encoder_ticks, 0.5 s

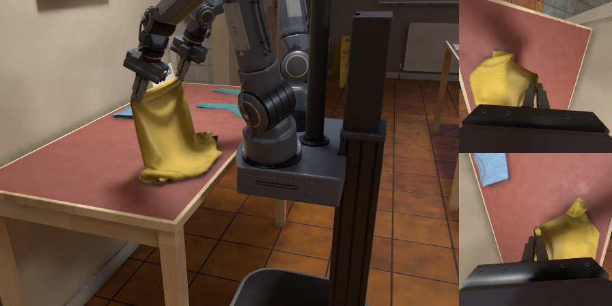R joints -4 14 23 114 -46 48 -38, 449 -127 1048, 40 0 -91, -91 1 -40, 4. L joints -29 11 -11 115 -36 42 -51, 451 152 1048, 41 0 -91, 91 -1 41, 5. Torso joints 522. Base. Camera -196 1183 1364, 31 -87 -38, -94 -33 -2
2001,2205,2306,3344,1524,2597,1612,4,1716,2170,1928,3353,1639,2530,1464,5,522,0,0,2048

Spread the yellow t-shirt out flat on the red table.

2017,2313,2281,3270,1507,2591,1588,6,1774,2282,1929,3277,1689,2504,1400,6,522,0,0,2048
